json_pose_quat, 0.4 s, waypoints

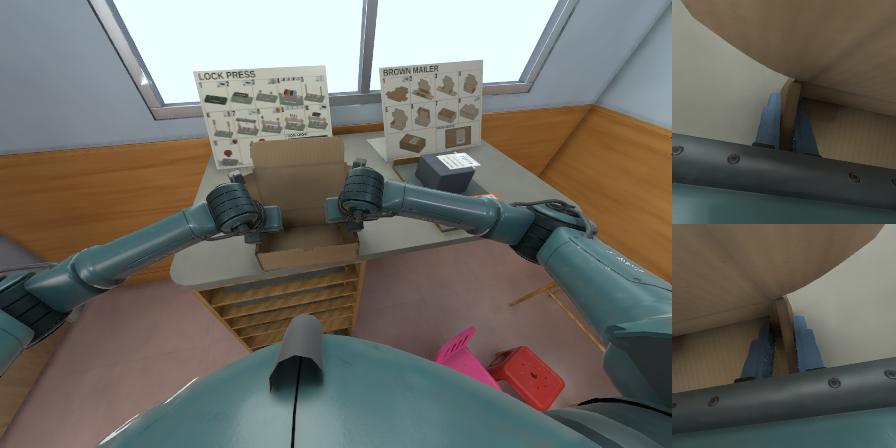R 500 -85 40, 55 1 -84, 1 -100 0, 21. L 504 119 28, 56 1 -83, 2 -100 0, 9. Base. Head -7 46. Camera 108 -10 435, 69 -8 -72, -12 -99 0
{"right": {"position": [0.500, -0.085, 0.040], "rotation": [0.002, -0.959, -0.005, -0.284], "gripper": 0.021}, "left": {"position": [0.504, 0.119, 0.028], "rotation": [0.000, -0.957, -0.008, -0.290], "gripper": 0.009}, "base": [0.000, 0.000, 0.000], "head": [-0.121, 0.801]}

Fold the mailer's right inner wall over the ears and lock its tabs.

{"right": {"position": [0.501, -0.087, 0.040], "rotation": [-0.006, -0.959, -0.005, -0.284], "gripper": 0.009}, "left": {"position": [0.503, 0.120, 0.022], "rotation": [-0.003, -0.959, -0.004, -0.283], "gripper": 0.000}}
